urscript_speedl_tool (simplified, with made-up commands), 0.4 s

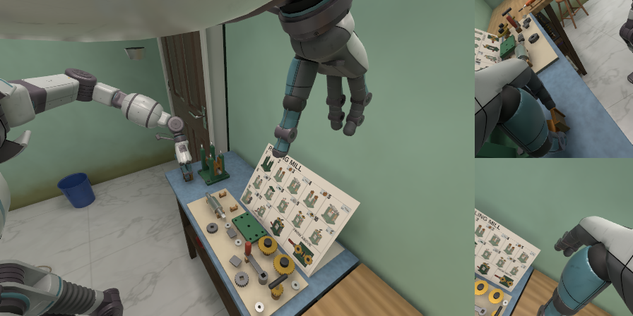R 121 156 302, 0 100 0, 83 0 55, 119, tips 21 -14 152, 30 130 154, 6 130 155. L -276 680 873, 0 100 1, -49 -1 87, 26, tips 21 -26 153, 22 -90 155, 9 -54 93. Camera 721, -1 56 83, 100 1 0

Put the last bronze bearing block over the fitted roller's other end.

right: speedl(in_tool([0.000, 0.000, 0.000, 0.00, 0.00, 0.00]), a=5)
right: rq_move(0)
right: set_thumb([0.000, 0.000, 0.000])
right: set_index([0.000, 0.000, 0.000])
right: set_middle([0.000, 0.000, 0.000])
left: speedl(in_tool([0.002, -0.002, -0.002, 0.00, 0.00, 0.00]), a=5)
left: rq_move(215)
left: set_thumb([0.002, -0.010, 0.000])
left: set_index([0.003, 0.014, 0.000])
left: set_middle([0.000, 0.000, 0.000])
